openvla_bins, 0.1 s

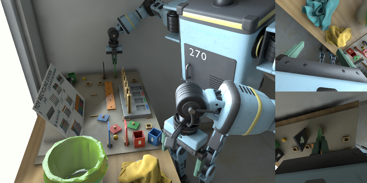R -165 -210 1527, -1 84 54, 98 -8 15, 5. L 126 197 628, 0 84 54, -65 -41 64, 110. Base. Camera 771, 1 -84 -54

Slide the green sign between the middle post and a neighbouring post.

131 128 113 128 128 128 0 128 128 128 128 128 128 255 128 128 128
